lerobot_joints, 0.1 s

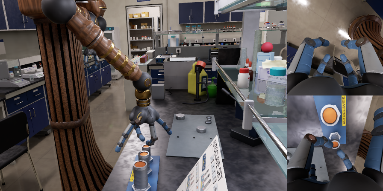R joints 94 99 -136 122 71 -46 -87, 347 -569 109, 0 0 -100, -48 88 0, 24, tips 0 -21 163, 137 0 164, 0 22 163, -137 0 164. L joints -8 -57 96 132 67 -115 108, -56 635 284, 0 0 -100, 90 -43 0, 60, tips 0 40 179, 39 0 178, 0 -39 178, -39 0 178. Torso joints 515. Base. Camera 307 -1537 606, 4 96 -27, 100 -6 -4
{"right_j1.pos": 93.8, "right_j2.pos": 99.3, "right_j3.pos": -136.0, "right_j4.pos": 122.0, "right_j5.pos": 70.8, "right_j6.pos": -46.3, "right_j7.pos": -86.8, "right_grip.pos": 12, "right_thumb_x.pos": 0.0, "right_thumb_y.pos": -21.5, "right_thumb_z.pos": 162.8, "right_index_x.pos": 137.3, "right_index_y.pos": 0.2, "right_index_z.pos": 164.4, "right_middle_x.pos": 0.1, "right_middle_y.pos": 21.8, "right_middle_z.pos": 163.0, "right_ring_x.pos": -137.2, "right_ring_y.pos": 0.1, "right_ring_z.pos": 164.3, "left_j1.pos": -8.0, "left_j2.pos": -57.1, "left_j3.pos": 95.8, "left_j4.pos": 132.3, "left_j5.pos": 67.4, "left_j6.pos": -115.4, "left_j7.pos": 107.6, "left_grip.pos": 30, "left_thumb_x.pos": 0.0, "left_thumb_y.pos": 39.7, "left_thumb_z.pos": 178.8, "left_index_x.pos": 39.4, "left_index_y.pos": 0.0, "left_index_z.pos": 178.4, "left_middle_x.pos": 0.0, "left_middle_y.pos": -39.4, "left_middle_z.pos": 178.4, "left_ring_x.pos": -39.3, "left_ring_y.pos": 0.0, "left_ring_z.pos": 178.5, "t1.pos": 515.3, "forward.pos": 0.0, "left.pos": 0.0, "turn_left.pos": 0.0}

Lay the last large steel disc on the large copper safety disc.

{"right_j1.pos": 93.9, "right_j2.pos": 100.2, "right_j3.pos": -135.3, "right_j4.pos": 122.5, "right_j5.pos": 71.9, "right_j6.pos": -46.5, "right_j7.pos": -87.2, "right_grip.pos": 12, "right_thumb_x.pos": 0.0, "right_thumb_y.pos": -21.1, "right_thumb_z.pos": 162.7, "right_index_x.pos": 144.8, "right_index_y.pos": 0.2, "right_index_z.pos": 158.4, "right_middle_x.pos": 0.1, "right_middle_y.pos": 22.0, "right_middle_z.pos": 163.0, "right_ring_x.pos": -144.9, "right_ring_y.pos": 0.1, "right_ring_z.pos": 158.2, "left_j1.pos": -8.0, "left_j2.pos": -57.1, "left_j3.pos": 95.8, "left_j4.pos": 132.3, "left_j5.pos": 67.4, "left_j6.pos": -115.4, "left_j7.pos": 107.7, "left_grip.pos": 30, "left_thumb_x.pos": 0.0, "left_thumb_y.pos": 39.5, "left_thumb_z.pos": 178.4, "left_index_x.pos": 39.8, "left_index_y.pos": 0.0, "left_index_z.pos": 178.6, "left_middle_x.pos": 0.0, "left_middle_y.pos": -39.8, "left_middle_z.pos": 178.6, "left_ring_x.pos": -39.7, "left_ring_y.pos": 0.0, "left_ring_z.pos": 178.6, "t1.pos": 515.2, "forward.pos": 0.0, "left.pos": 0.1, "turn_left.pos": 0.0}
